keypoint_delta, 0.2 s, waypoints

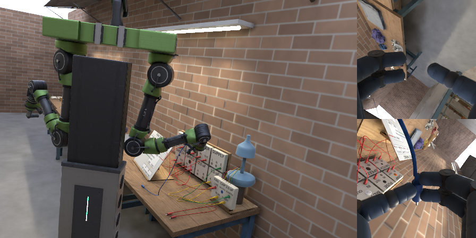R 101 415 1476, -47 30 83, -67 -73 -12, 2, tips 0 -9 126, 12 11 130, -12 10 131. L -792 390 1610, 4 66 75, -70 55 -45, 24, tips 0 21 130, 12 -20 131, -12 -20 130. Base. Camera 808, 2 19 98, 99 -13 0

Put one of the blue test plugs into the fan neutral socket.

R542537479527556477533563490t500518486i500482489m500481488 L500500500498502498504497502t500499500i500500500m500500500 B500500500
